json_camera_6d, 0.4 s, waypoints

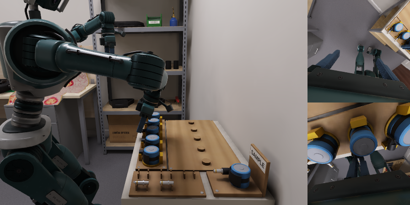R -58 110 873, -34 90 27, -3 28 -96, 9. L -231 -225 1104, 2 96 28, 39 25 -89, 110. Base. Camera 387, -2 -96 -28
{"right": {"position": [-0.058, 0.110, 0.873], "rotation": [0.939, 0.337, 0.067, -0.032, 0.281, -0.959], "gripper": 0.009}, "left": {"position": [-0.231, -0.225, 1.104], "rotation": [0.919, -0.124, 0.374, 0.393, 0.248, -0.885], "gripper": 0.110}, "base": [0.000, 0.000, 0.000]}

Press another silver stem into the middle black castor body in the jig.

{"right": {"position": [-0.056, 0.110, 0.873], "rotation": [0.934, 0.350, 0.070, -0.033, 0.280, -0.959], "gripper": 0.019}, "left": {"position": [-0.231, -0.225, 1.104], "rotation": [0.919, -0.125, 0.373, 0.393, 0.248, -0.885], "gripper": 0.110}, "base": [0.000, 0.000, 0.000]}
